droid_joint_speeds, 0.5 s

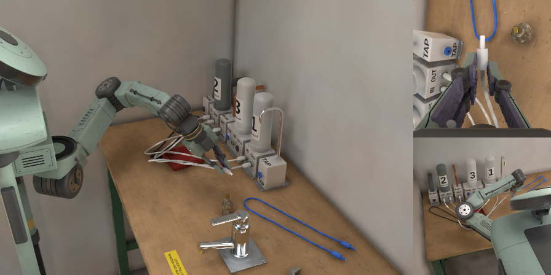R joints -53 107 65 124 -88 -84 2, 699 -114 135, 54 -13 -83, -83 -25 -50, 13. Torso joints 582. Base. Camera 202 -1207 949, 33 80 -51, 93 -38 1

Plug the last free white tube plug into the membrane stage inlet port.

[-0.07, -0.05, 0.03, -0.16, 0.09, -0.03, -0.46, 1.00, 0.000, 0.000, 0.000, 0.000]
